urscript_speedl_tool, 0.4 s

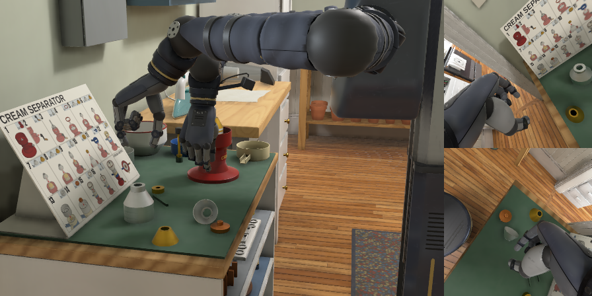R -30 382 1229, 10 90 43, -24 44 -86, 8, tips 15 30 125, 16 63 125, 7 44 74, -10 40 66, -21 39 60. L -158 270 1009, 0 100 0, 98 0 -22, 26, tips 15 -19 124, 15 -76 126, 6 -43 74, -10 -40 66, -22 -39 60. Base. Camera 517, 0 27 96, 100 0 0

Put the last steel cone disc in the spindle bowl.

speedl(in_tool([0.020, 0.150, 0.039, 0.10, -0.09, -0.24]), a=5) # right
rq_move(234) # right
set_thumb([0.000, 0.000, 0.000]) # right
set_index([0.000, 0.000, 0.000]) # right
set_middle([0.000, 0.000, 0.000]) # right
set_ring([0.000, 0.000, 0.000]) # right
set_little([0.000, 0.000, 0.000]) # right
speedl(in_tool([-0.010, 0.007, 0.000, 0.00, 0.01, 0.00]), a=5) # left
rq_move(188) # left
set_thumb([0.000, 0.000, 0.000]) # left
set_index([0.000, 0.000, 0.000]) # left
set_middle([0.000, 0.000, 0.000]) # left
set_ring([0.000, 0.000, 0.000]) # left
set_little([0.000, 0.000, 0.000]) # left
set_base([0.000, 0.000, 0.000])
